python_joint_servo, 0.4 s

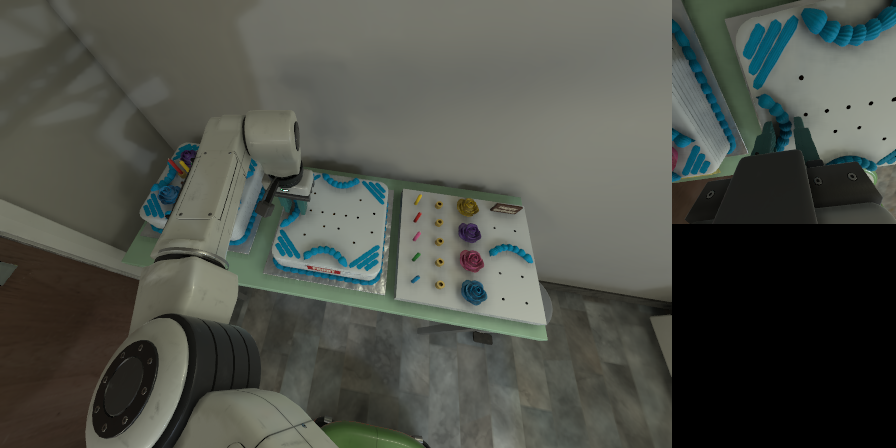R joints -76 68 86 65 -68 -84 10, 778 353 71, 0 0 -100, -1 -100 0, 28. Torso joints 505. Base. Head 10 64. Camera 503 206 579, 43 8 -90, 17 -99 0
arm.servo_j([-1.322, 1.179, 1.495, 1.142, -1.180, -1.475, 0.182])
arm.gripper.move(0.028)
torso.move(0.505)
base.move(0.000, 0.000, 0.000)
head.move(0.173, 1.116)

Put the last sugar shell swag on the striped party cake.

arm.servo_j([-1.330, 1.197, 1.516, 1.298, -1.193, -1.519, 0.108])
